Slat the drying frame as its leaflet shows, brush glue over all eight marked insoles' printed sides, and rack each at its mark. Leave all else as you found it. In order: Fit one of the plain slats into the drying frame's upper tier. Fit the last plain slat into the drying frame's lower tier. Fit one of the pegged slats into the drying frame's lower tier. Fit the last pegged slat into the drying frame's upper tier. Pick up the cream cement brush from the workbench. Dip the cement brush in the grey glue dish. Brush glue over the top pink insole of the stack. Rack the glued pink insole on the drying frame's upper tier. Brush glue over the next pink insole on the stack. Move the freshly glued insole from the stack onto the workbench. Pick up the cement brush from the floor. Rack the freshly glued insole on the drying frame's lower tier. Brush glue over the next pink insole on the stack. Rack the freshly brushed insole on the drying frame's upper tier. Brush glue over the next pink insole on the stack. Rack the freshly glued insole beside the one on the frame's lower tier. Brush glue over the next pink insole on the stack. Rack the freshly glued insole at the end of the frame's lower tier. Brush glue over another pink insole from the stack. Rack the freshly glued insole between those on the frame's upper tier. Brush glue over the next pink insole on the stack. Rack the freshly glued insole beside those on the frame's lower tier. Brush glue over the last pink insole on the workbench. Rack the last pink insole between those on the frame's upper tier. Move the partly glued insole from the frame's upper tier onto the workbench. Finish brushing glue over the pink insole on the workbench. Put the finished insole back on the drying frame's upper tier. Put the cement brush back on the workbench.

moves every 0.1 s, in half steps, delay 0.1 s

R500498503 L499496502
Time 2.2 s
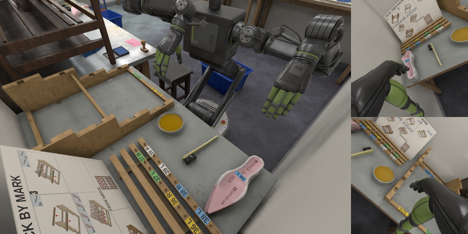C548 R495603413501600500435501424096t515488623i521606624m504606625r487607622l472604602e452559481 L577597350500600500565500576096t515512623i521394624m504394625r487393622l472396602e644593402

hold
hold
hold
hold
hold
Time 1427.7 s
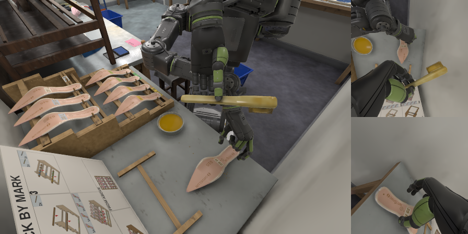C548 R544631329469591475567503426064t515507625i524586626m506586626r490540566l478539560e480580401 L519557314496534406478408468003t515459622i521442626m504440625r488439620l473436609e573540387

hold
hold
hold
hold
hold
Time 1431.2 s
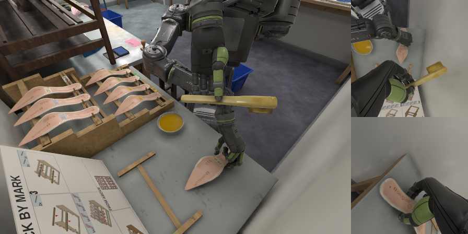C548 R540643326468591475568504427043t518514625i521573626m504572625r490540566l478539560e480585401 L519557314496534406478408468003t515459622i521442626m504440625r488439620l473436609e573541387

Ri500498500m500501500
Ri500497500m499502501
Ri500495499
Ri500492498m499497500
Ri500491498m500494498
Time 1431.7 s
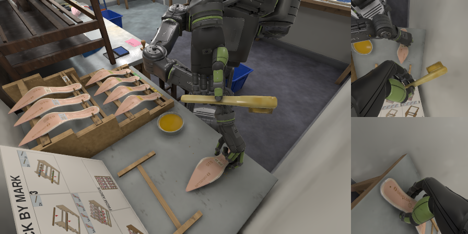C548 R540643326468591475568504427043t516517625i521574626m503576626r490540566l478539560e480585401 L519557314496534406478408468003t515459622i521442626m504440625r488439620l473436609e573541387

Ri499489498m501491497
Ri499487497m501490496
hold
hold
hold
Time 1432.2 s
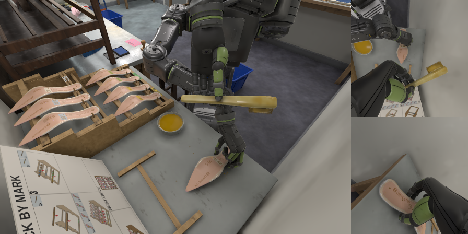C548 R540643326468591475568504427043t516513625i521570625m504571624r490540566l478539560e480585401 L519557314496534406478408468003t515459622i521442626m504440625r488439620l473436609e573541387

hold
hold
R500492503
R500486503
R502478501
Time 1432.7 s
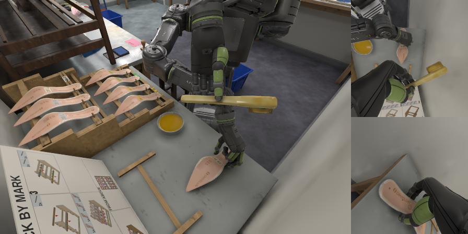C548 R540641326468591475568504427043t516513625i521570625m504571624r490540566l478539560e480585401 L519557314496534406478408468003t515459622i521442626m504440625r488439620l473436609e573541387

R502476501
hold
R500494503
hold
R502496501
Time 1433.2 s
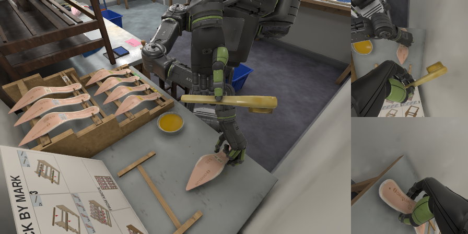C548 R540639326468591475568504427043t516513625i521570625m504571624r490540566l478539560e479583401 L519557314496534406478408468003t515459622i521442626m504440625r488439620l473436609e573541387

hold
hold
hold
hold
hold
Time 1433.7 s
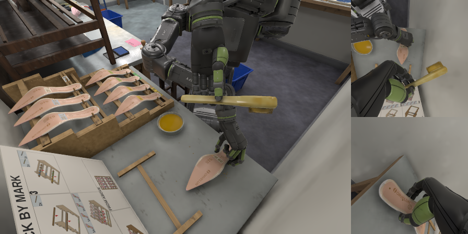C548 R540639326468591475568504427043t516513625i521570625m504571624r490540566l478539560e480583401 L519557314496534406478408468003t515459622i521442626m504440625r488439620l473436609e573541387

hold
hold
hold
hold
hold
